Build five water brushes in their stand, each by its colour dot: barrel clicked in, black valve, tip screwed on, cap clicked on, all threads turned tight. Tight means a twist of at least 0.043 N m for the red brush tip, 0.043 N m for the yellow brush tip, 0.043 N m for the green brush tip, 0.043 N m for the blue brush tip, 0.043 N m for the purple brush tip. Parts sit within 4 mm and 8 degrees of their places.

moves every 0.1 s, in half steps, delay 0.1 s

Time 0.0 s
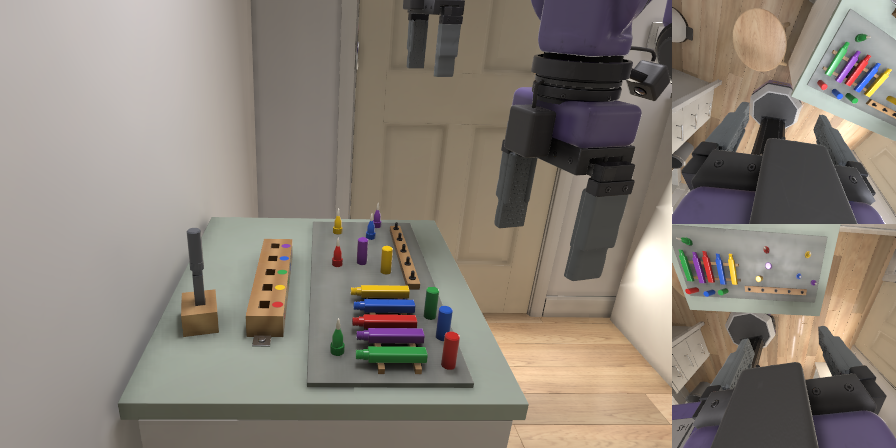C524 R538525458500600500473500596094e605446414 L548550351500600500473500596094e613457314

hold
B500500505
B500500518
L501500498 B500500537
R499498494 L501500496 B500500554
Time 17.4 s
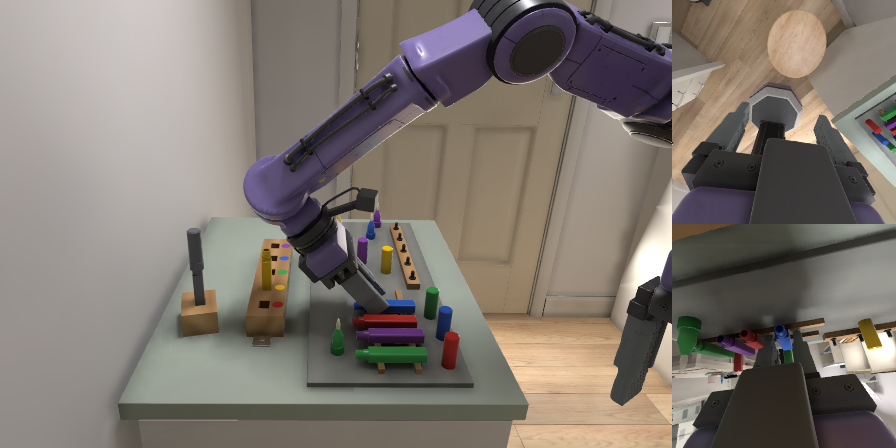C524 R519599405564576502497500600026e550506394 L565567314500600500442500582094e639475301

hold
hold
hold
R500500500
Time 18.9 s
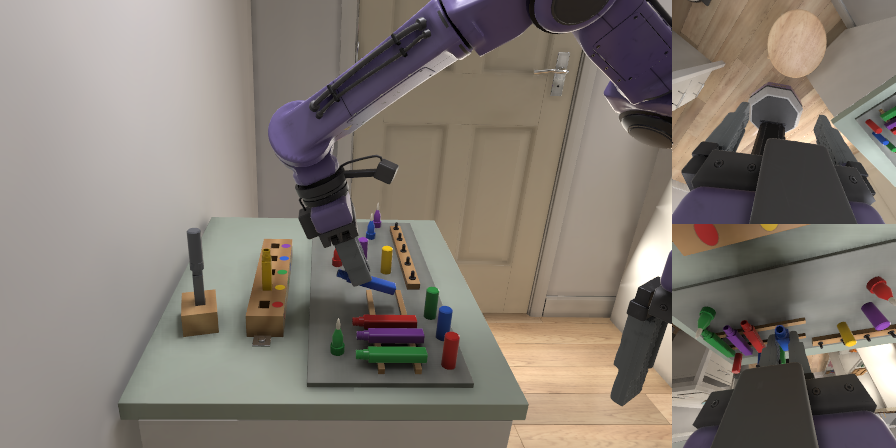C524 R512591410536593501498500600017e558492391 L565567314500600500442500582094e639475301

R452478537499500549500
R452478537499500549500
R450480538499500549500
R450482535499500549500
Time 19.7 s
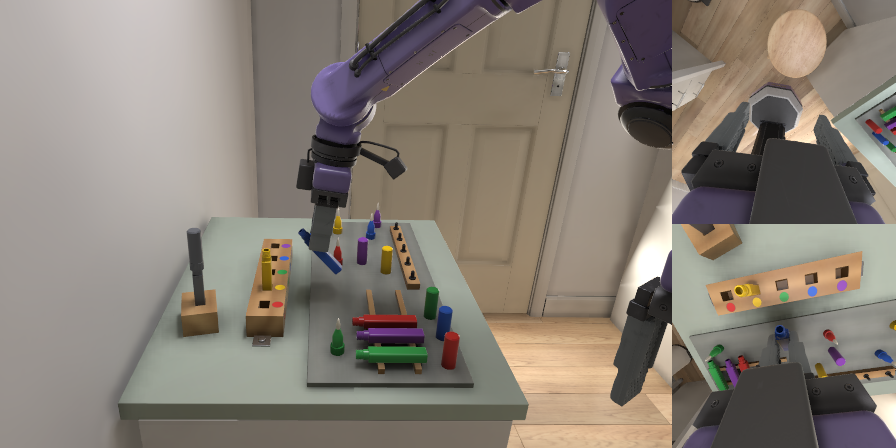C524 R496584421482598500497500600017e567481392 L565567314500600500442500582094e639475301

R449486537498500550500
R450488538498500548500
R455490539499500546500
R465496542499502539500e516486780
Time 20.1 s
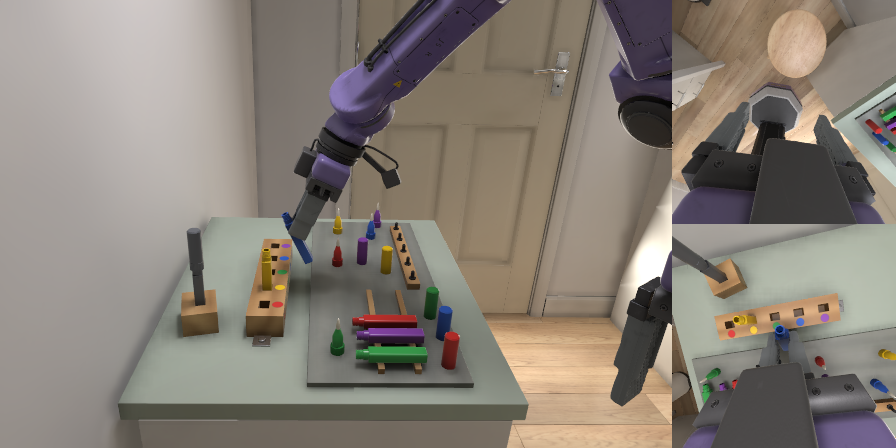C524 R487582427456590498497500600017e567475404 L565567314500600500442500582094e639475301

R476500527499502532500e526534817
R479500512500500527500e525558750
R478500504502500528500e512554641
R478502504502500531500e498536555
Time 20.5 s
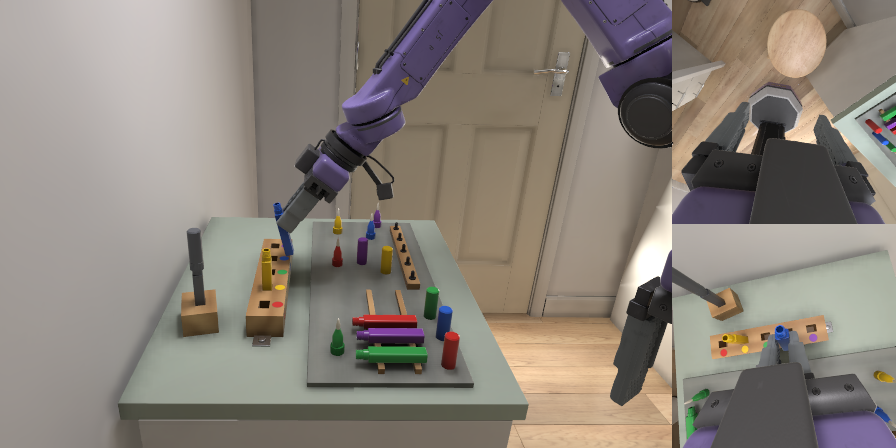C524 R482582433439579498498500600017e570476448 L565567314500600500442500582094e639475301

R482506504500500534500e490528527
R488506503498498530500e491524523
R492504504496498522500e494518518
hold
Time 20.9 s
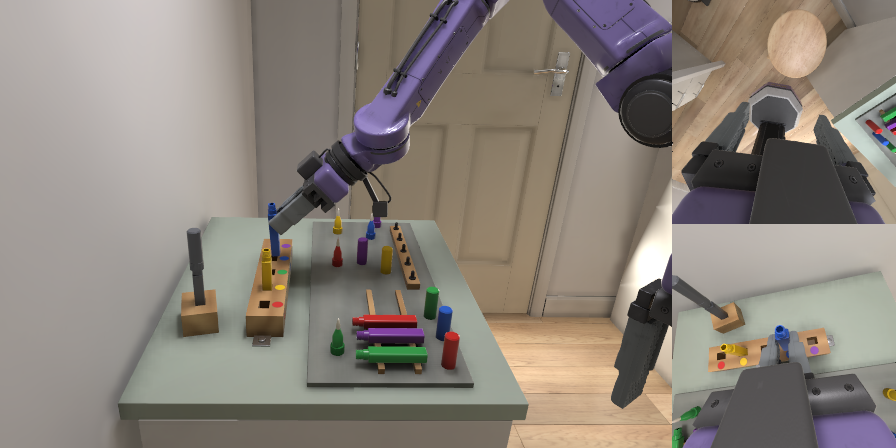C524 R479582433428569499498499600017e570481456 L565568314500600500442500582094e639475301

hold
hold
R501500498
hold
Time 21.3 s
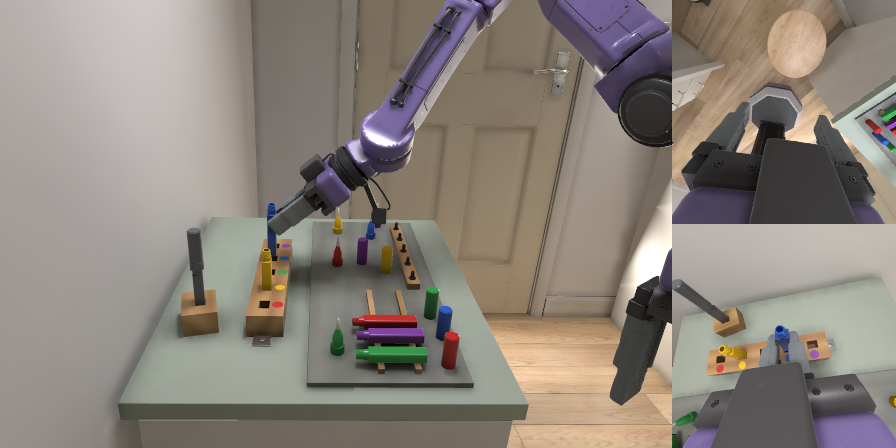C524 R478583434423564498497501600017e569483457 L565567314500600500442500582094e639475301

hold
R500504500
R500508500e493502493
R500514500e490504490
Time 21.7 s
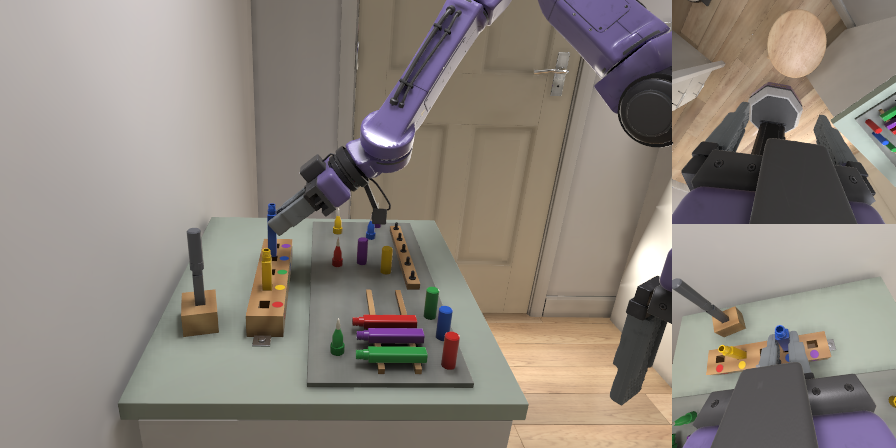C524 R478583434423564498497500600017e569483457 L565567314500600500442500582094e639475301

R500518500e487504488
R500520500
R500518500
hold
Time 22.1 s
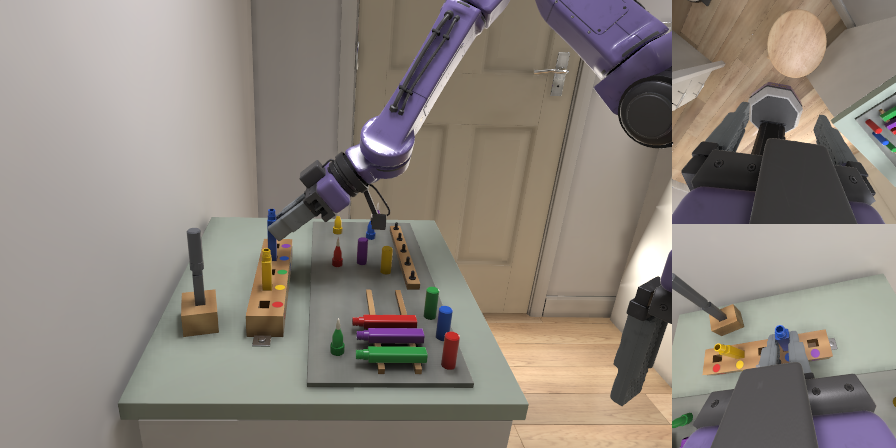C524 R478585434423564498497500600017e567483455 L565567314500600500442500582094e639475301

hold
hold
R500502500
R500502500501500498500
hold
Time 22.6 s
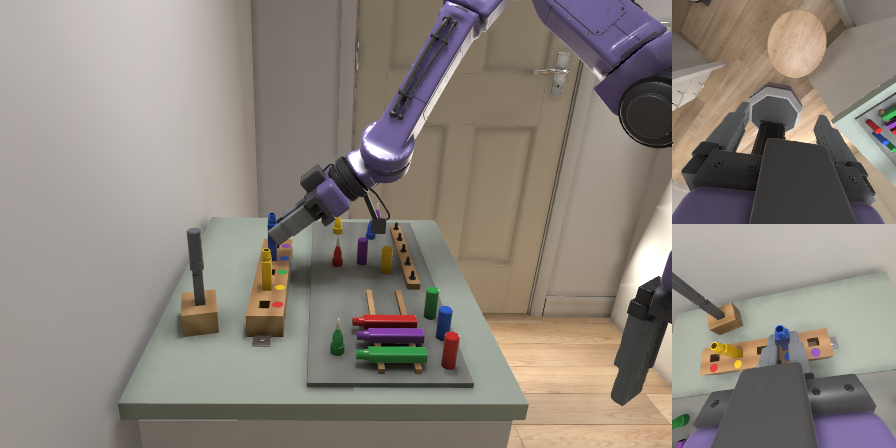C524 R478587434423564498497500600017e567484456 L565567314500600500442500582094e639475301

hold
hold
R502514501e490504490
R502528501e482510487
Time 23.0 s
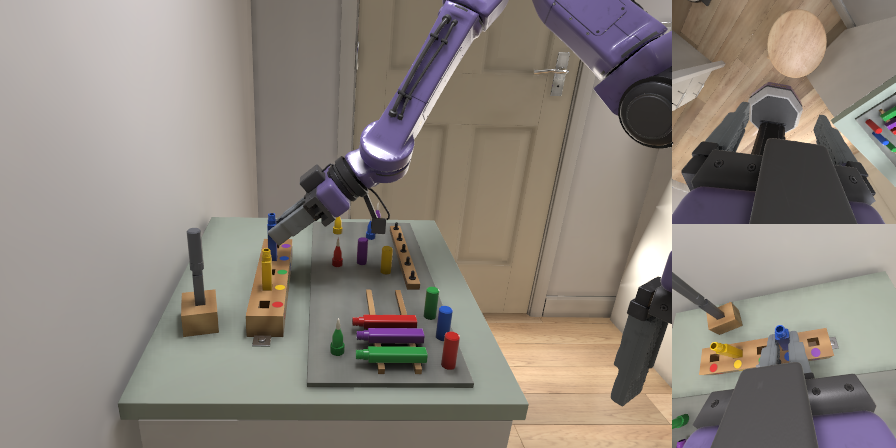C524 R478587434423564498497500600017e566484455 L565567314500600500442500582094e639475301

R500538500e477518488
R500542500501500496500
R500534500
hold
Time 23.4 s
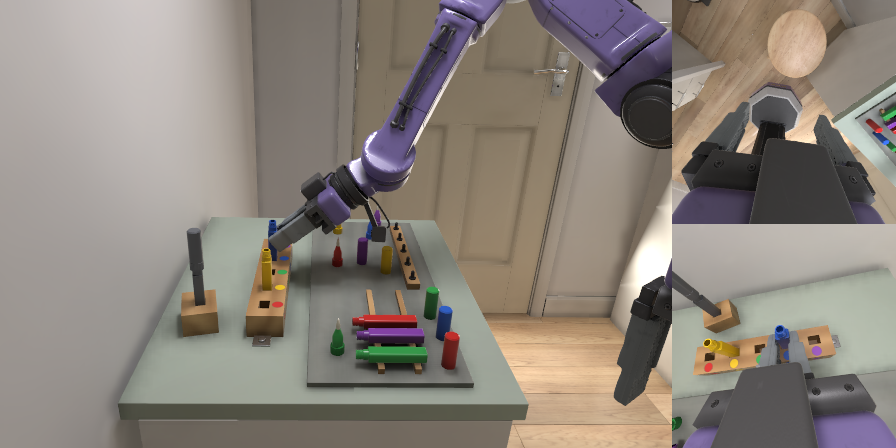C524 R479590434422563498498499600017e564486454 L566567314500600500442500582094e639475301

R500510500500500497500
R502500501498500499500e503490492
R502496501e504488491
hold
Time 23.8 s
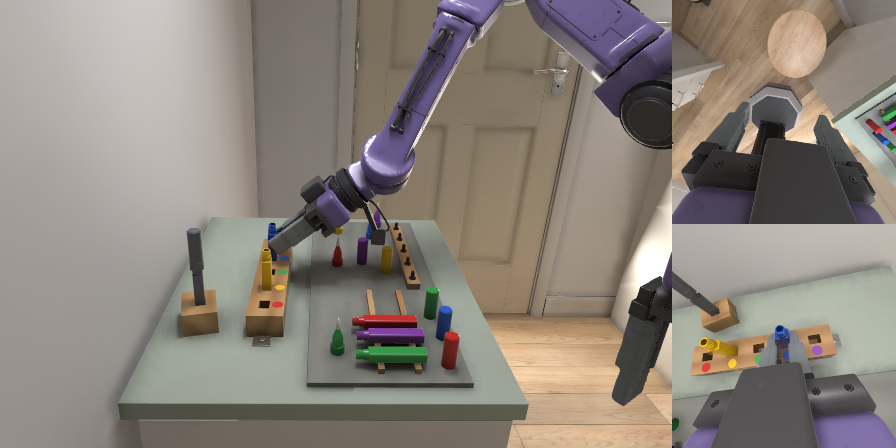C524 R478591434422563498498500600017e563487454 L565568314500600500442500582094e639475301

hold
hold
hold
hold
R503496500500500500510
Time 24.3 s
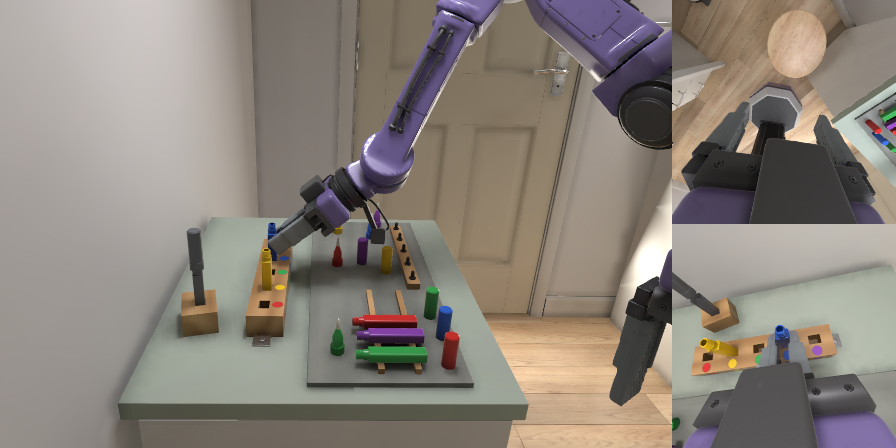C524 R478591434423564498497500600017e564486453 L565567314500600500442500582094e639475301

R503496500500500500509
hold
R500500500
R510492500
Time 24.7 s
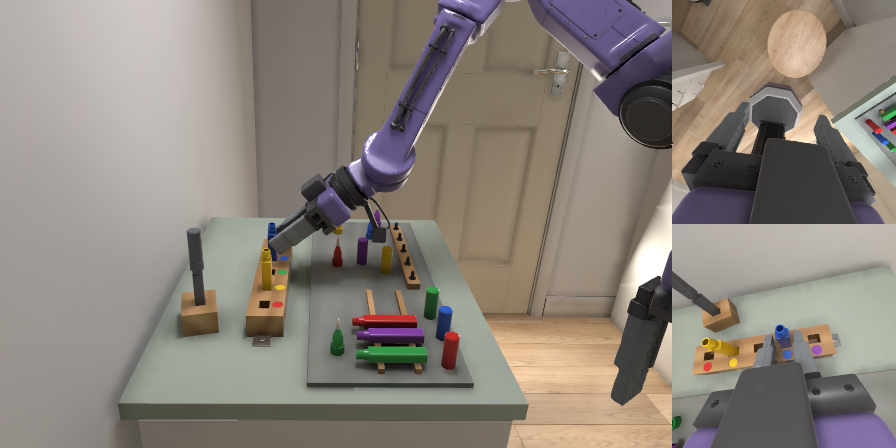C524 R479590434423563498497500600027e564485453 L565567314500600500442500582094e639475301

R529474501501500498500e521462478
R546462491501500491500e531436443
R554462472503500475500e530424406
R551474453501500461500e525430383
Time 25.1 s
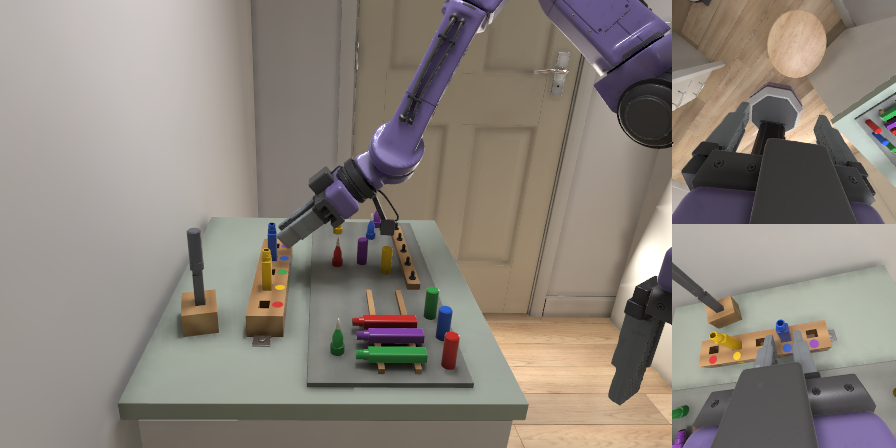C524 R483587434424565498497500600026e566481450 L565567314500600500442500582094e639475301

R546486439502500452500e522444370
R543494433500500448500
R545498431501500447500
R546498429501500447500
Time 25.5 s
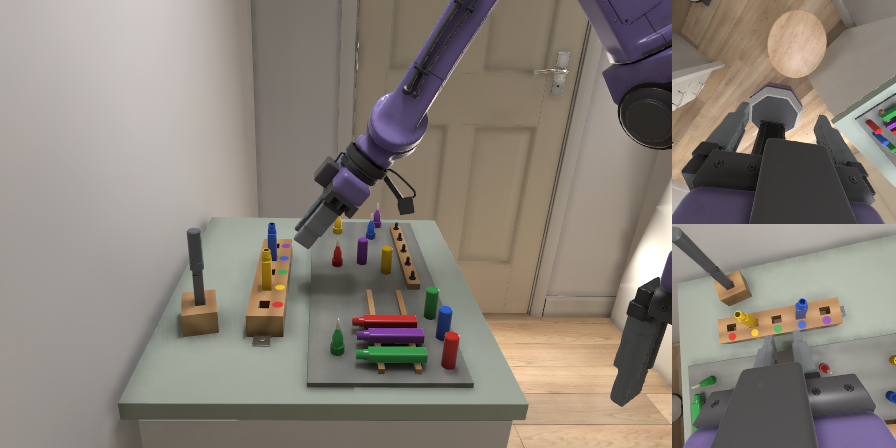C524 R491584425443582499497500600026e570471431 L565568314500600500442500582094e639475301

R546500429503500448500
R544500428502500450500
R541502429502500450500
R542502432500500448500
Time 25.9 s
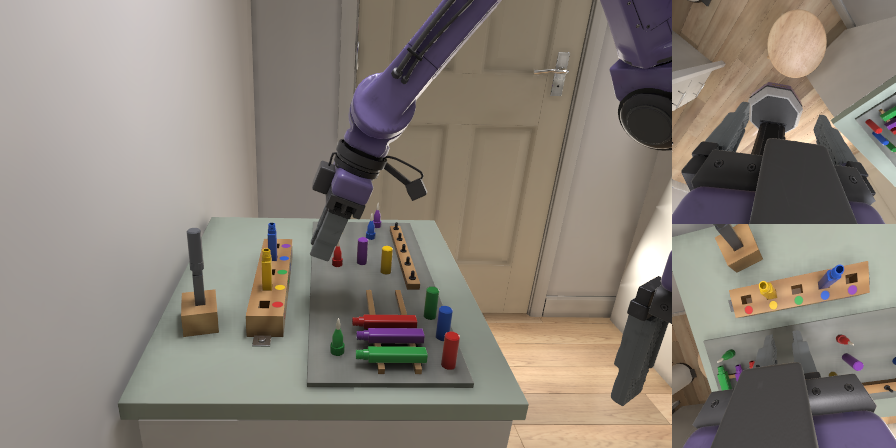C524 R498584413468595500498500600026e572470411 L565567314500600500442500582094e639475301

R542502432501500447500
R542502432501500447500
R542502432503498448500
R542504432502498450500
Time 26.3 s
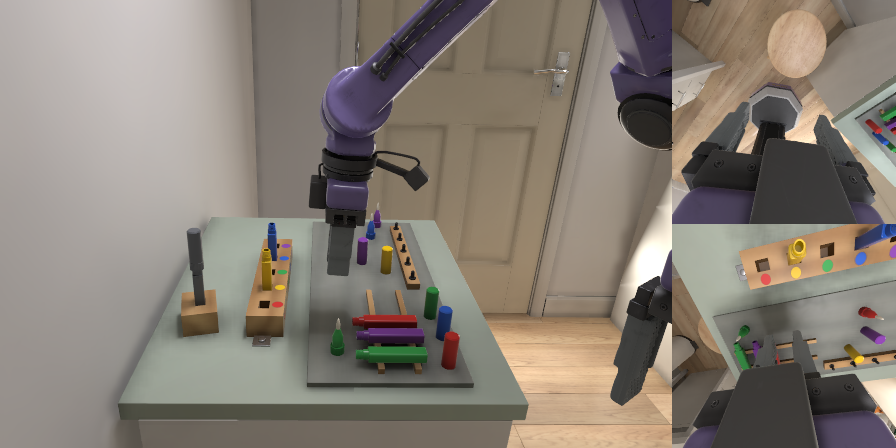C524 R504584402497600500498500600026e570473402 L565567314500600500442500582094e639475301

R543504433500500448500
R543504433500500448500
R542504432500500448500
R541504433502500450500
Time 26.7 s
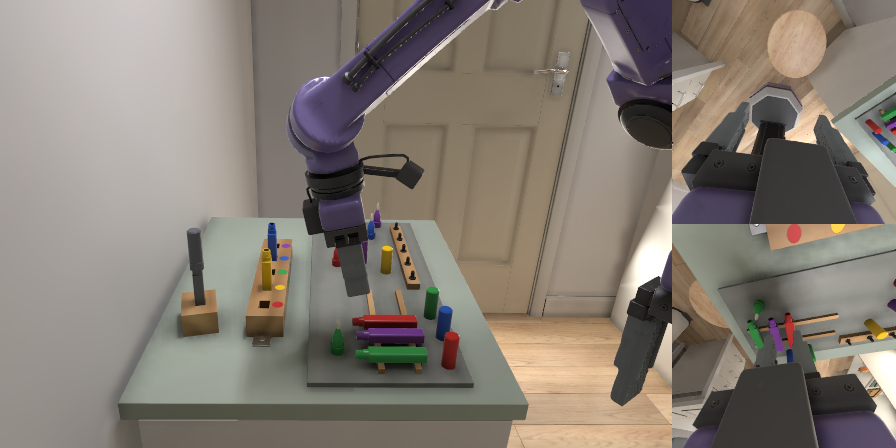C524 R511585391525597501497500600026e564480399 L565567314500600500442500582094e639475301

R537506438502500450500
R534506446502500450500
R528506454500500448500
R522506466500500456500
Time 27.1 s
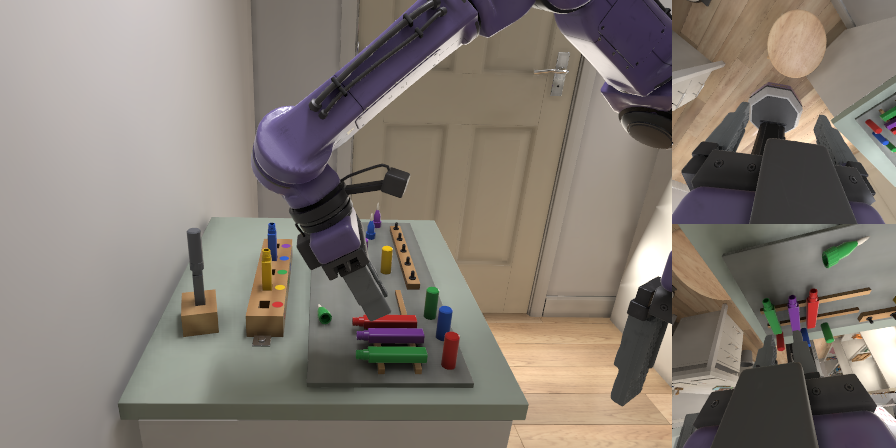C524 R517586380551586502497499600026e557489397 L565567314500600500442500582094e639475301

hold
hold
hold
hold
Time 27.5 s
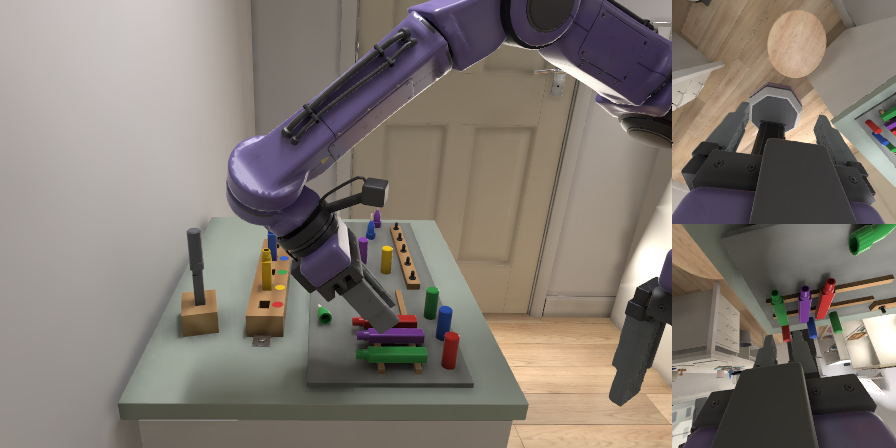C524 R519586377564577502497500600026e551499398 L565567314500600500442500582094e639475301

hold
R500524500
R498546499
R500564500
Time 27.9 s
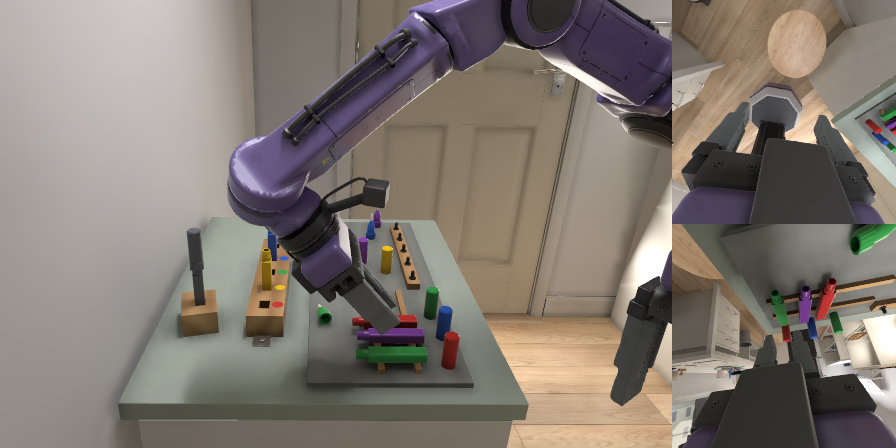C524 R519588377564577502497500600026e551499398 L565567314500600500442500582094e639475301

R498564499
R500550500
R500536500
hold
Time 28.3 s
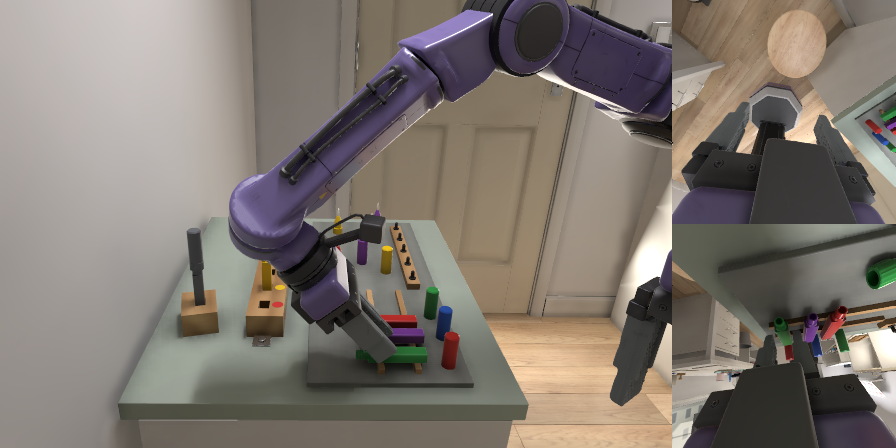C524 R519597377564577502497500600026e549506397 L565567314500600500442500582094e639475301

R500508500
hold
R500500500500500500474
hold
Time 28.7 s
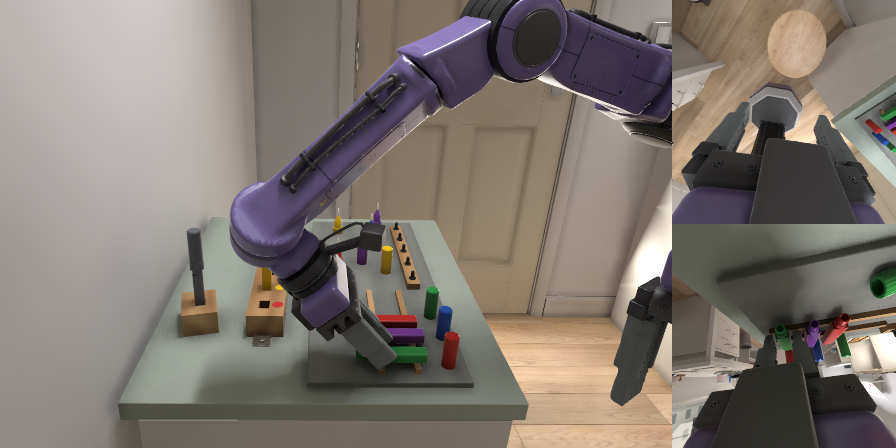C524 R519599377564577502497500600026e548507397 L565567314500600500442500582094e639475301

hold
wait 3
R499480502500500507500
R498462503499500514500
R491444509499500529500
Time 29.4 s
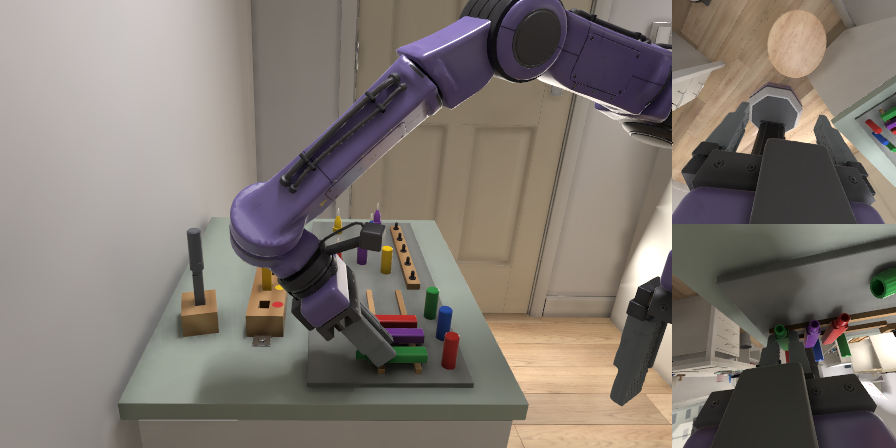C524 R519599377564577502497500600017e548507397 L565567314500600500442500582094e639475301

R486440517499500539500
R473444530499500546500
R465450542499498549500e557412499
R457460550499498549500e555426502
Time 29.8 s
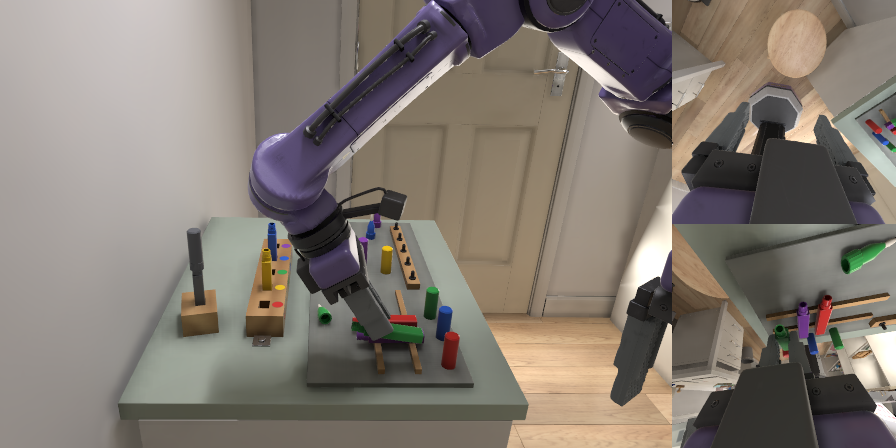C524 R517590379548588501497500600017e555492397 L565567314500600500442500582094e639475301

R451468554499500549500e549438503
R450474555498500548500e544448507
R449478557498500548500e540454509
R449484557499500549500e538460512
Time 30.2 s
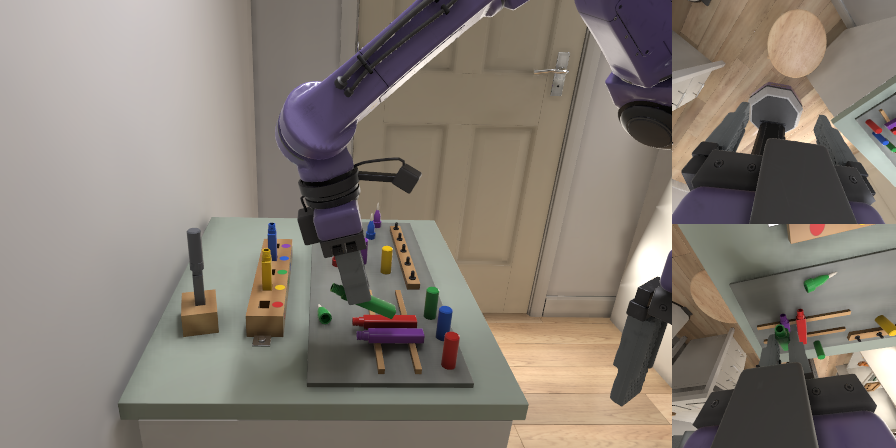C524 R509584388523597500497500600017e564481398 L565567314500600500442500582094e639475301

R448488559499500549500e533464516
R449490557499500549500
R446492558499500549500
R448494559499500549500
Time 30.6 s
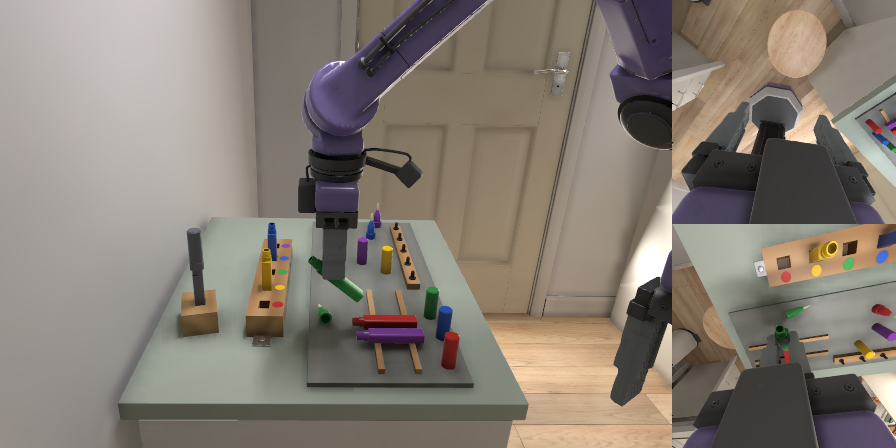C524 R501582397496600500497500600017e569475400 L565567314500600500442500582094e639475301

R448496559498500550500
R448498559498500550500
R448500559498500550500
R448500559499500549500
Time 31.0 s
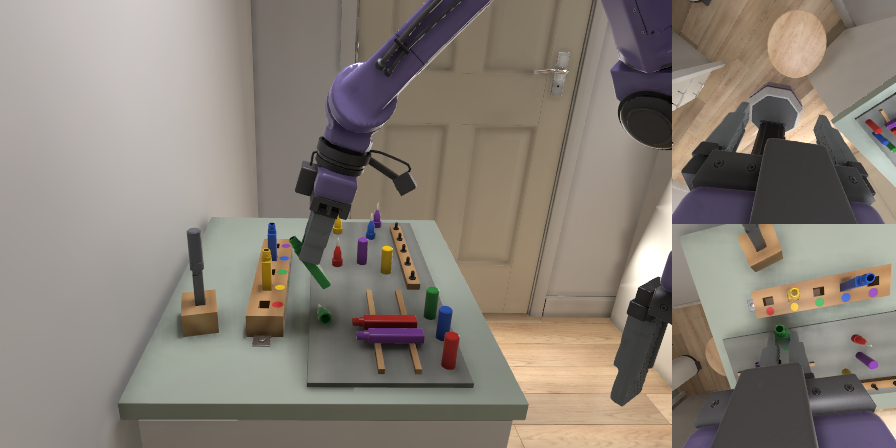C524 R494581405473596499497500600017e571471406 L565567314500600500442500582094e639475301

R449502557499502549500
R451504554498502548500
R457504550497500549500
R462506542498500550500
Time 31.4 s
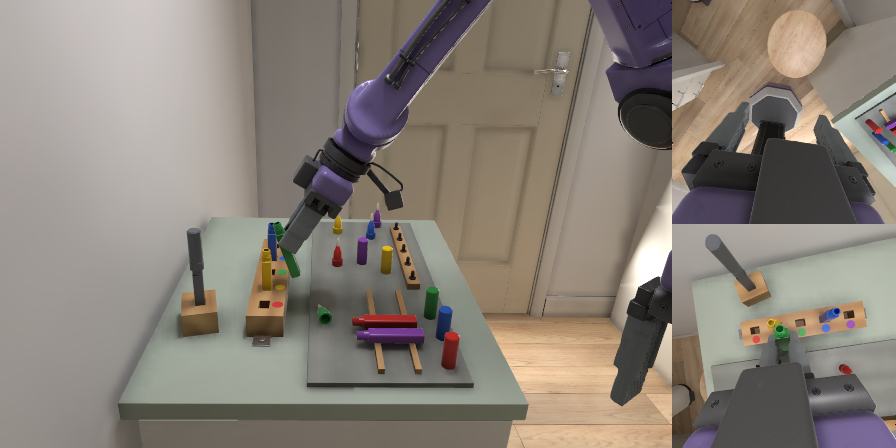C524 R485582416445583499497500600017e568471418 L565567314500600500442500582094e639475301

R471506533498500548500
R480504520500502534500
hold
R496498502500500507500 L501500498
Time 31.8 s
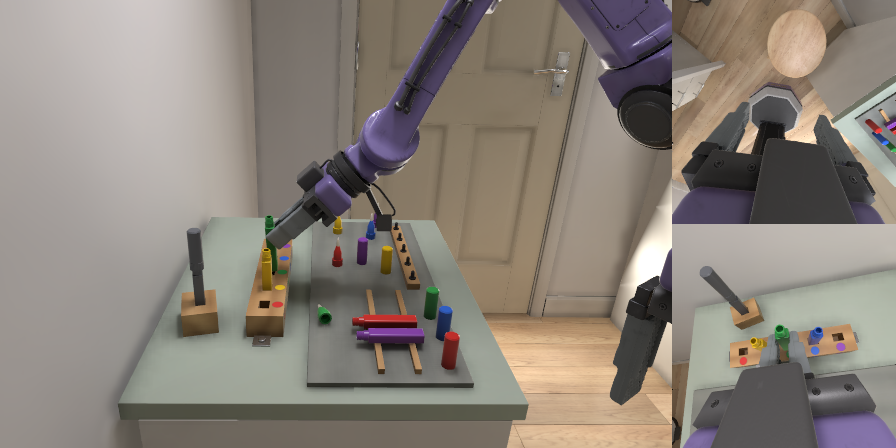C524 R479583422425567498497500600017e565476434 L565567314500600500442500582094e639475301

R501500498
hold
hold
R500504500
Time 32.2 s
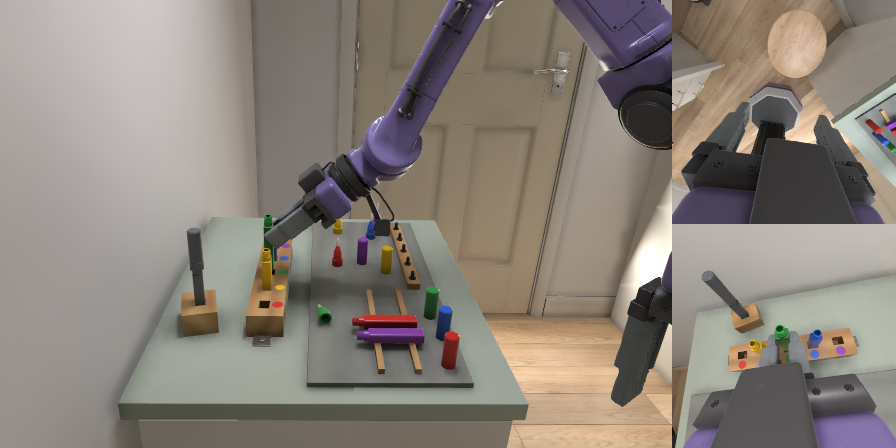C524 R479583422423564498497500600017e564476435 L565567314500600500442500582094e639475301

R502508501499500502500
R502514501
R502518501
R500520500
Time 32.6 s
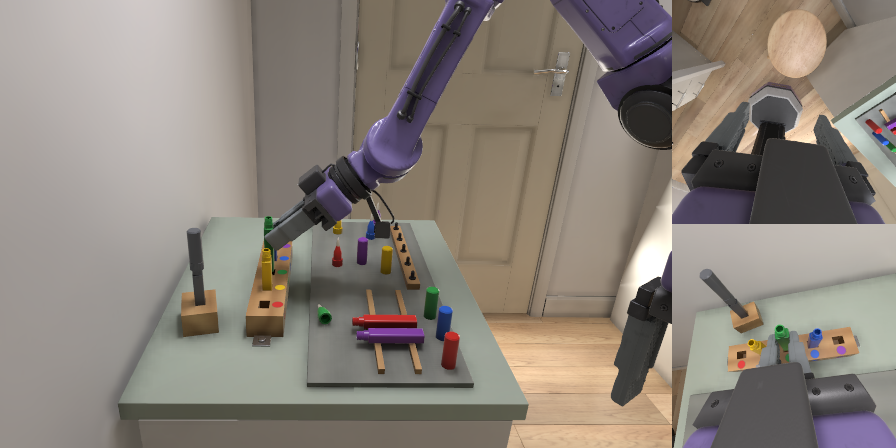C524 R479584422423564497497500600017e564477436 L565567314500600500442500582094e639475301

R500518500
R501512498
hold
R500502500
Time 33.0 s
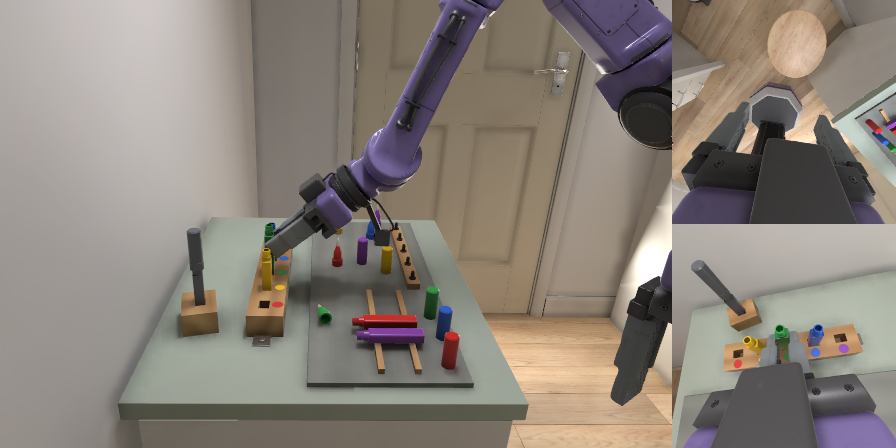C524 R479587422423564497497500600017e562479437 L565567314500600500442500582094e639475301

hold
hold
R500514500
R500528500
R500540500500500497500
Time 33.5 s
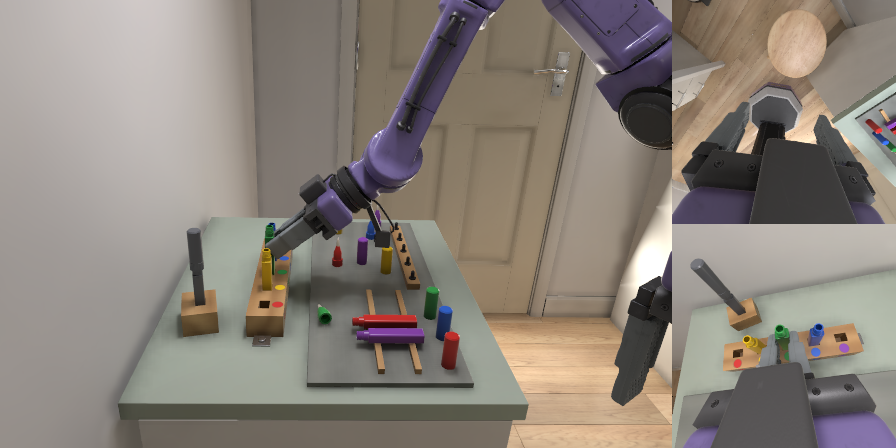C524 R479587422423563497497500600017e562479437 L565567314500600500442500582094e639475301

R497546500
R497536500499500494500
R497532500
R497520500500500493500
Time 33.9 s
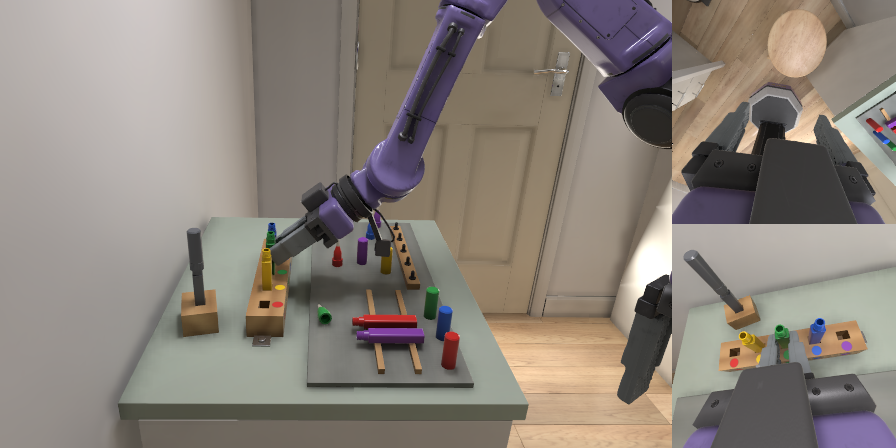C524 R479590422422562498497500600017e559482437 L566567314499600500442500582094e639475301

R500500500500500497500
R502496501
hold
hold
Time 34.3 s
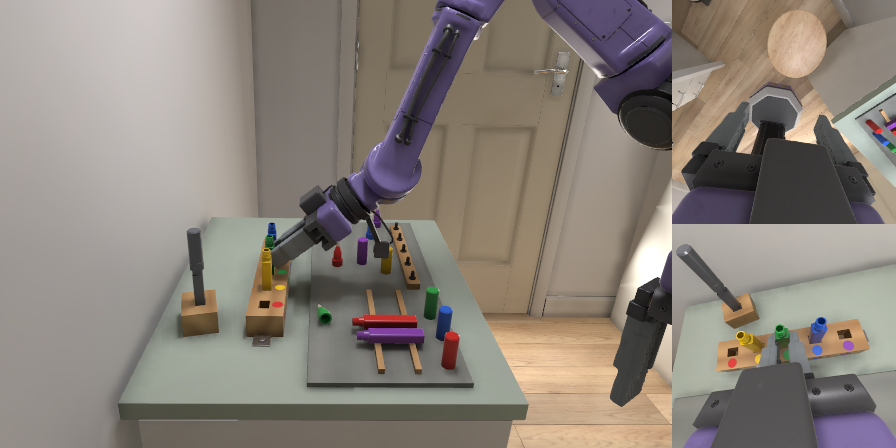C524 R479591422423563498497500600017e559482437 L565568314500600500442500582094e639475301

hold
hold
R501496498500500500510
R501496498500500500509e503500507
hold
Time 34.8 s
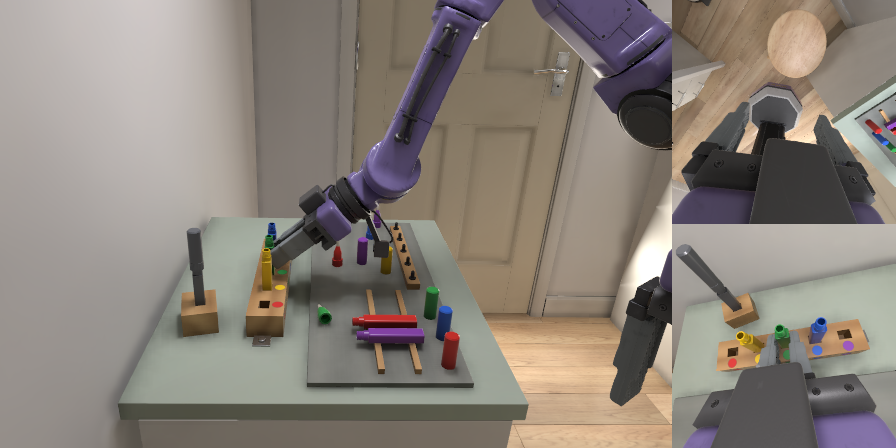C524 R479591422423564497497500600018e559482437 L565567314500600500442500582094e639475301

R502500501
R504498501
R520484502
R540468499501500496500
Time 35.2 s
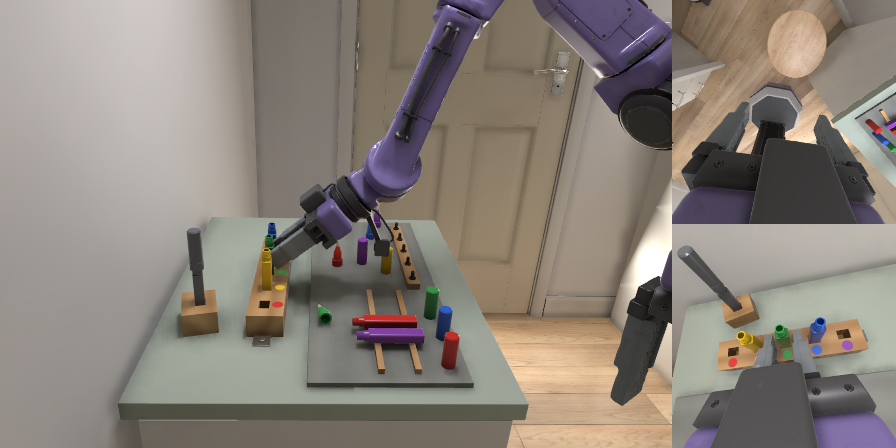C524 R479590423423564497497500600026e560482438 L565567314500600500442500582094e639475301

R550462492500500483500
R549468483501500468500
R545480475502500457500
R541488470503500451495
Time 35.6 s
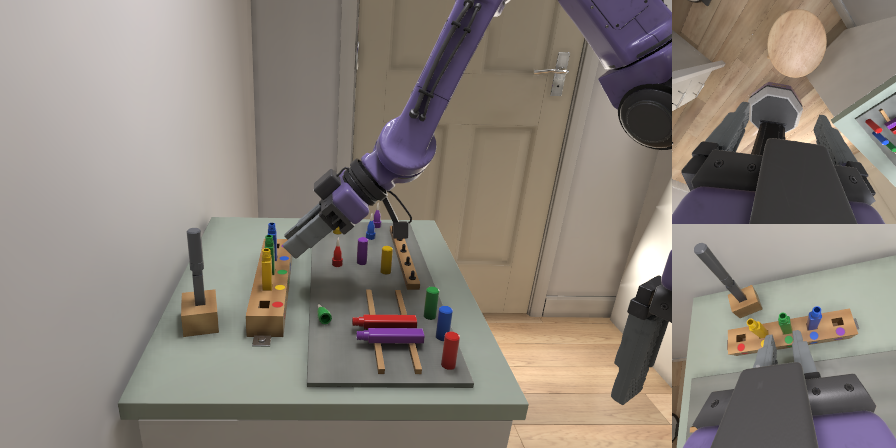C524 R486586422427569497497501600026e566475435 L565567314500600500442500582094e639475301

R542494466503500448500
R543496464503500448500
R546498464501500447500
R545498465500500448500
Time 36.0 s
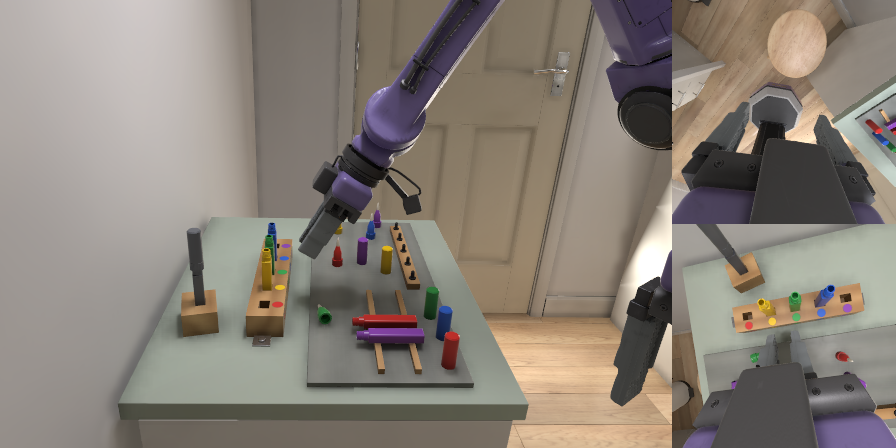C524 R492584417449586498497500600021e571470419 L565567314500600500442500582094e639475301

R545500465501500447500
R543500464502500450500
R543502464503500448500
R543502464502500450500
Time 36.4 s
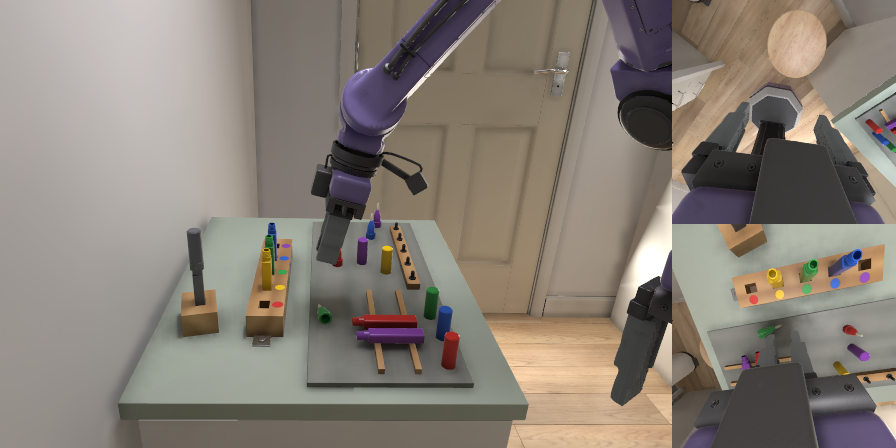C524 R500584410479598499497500600021e572471407 L565567314500600500442500582094e639475301

R545504465503500448500
R543504464502500450500
R542504466503498448500
R542504466500500448500
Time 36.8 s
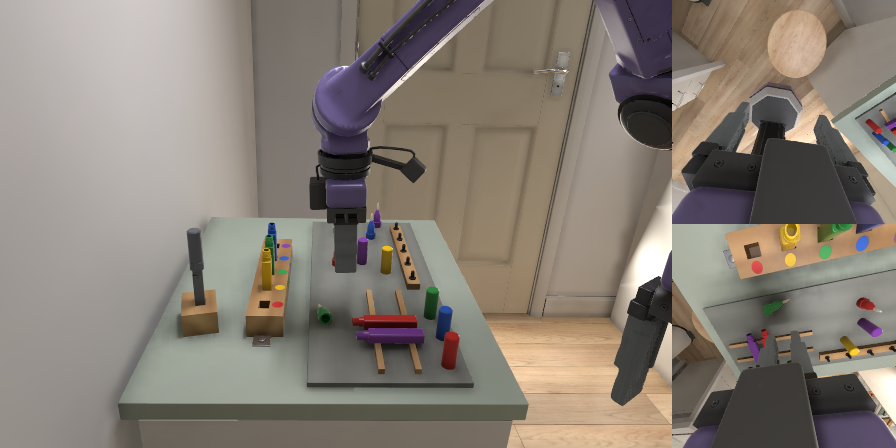C524 R506584405504600500497500600021e568475402 L565567314500600500442500582094e639475301

R541504468500500448500
R539504469500500448500
R535504471502498450500
R530504475503498448500
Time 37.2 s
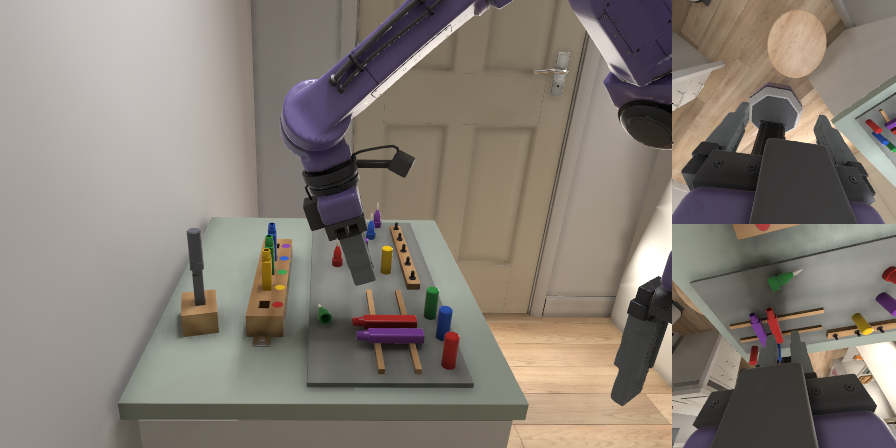C524 R514585399535594501497500600021e561481402 L565567314500600500442500582094e639475301

R528506478503500448500
R523506482501500451500
R515506489500500466500
hold
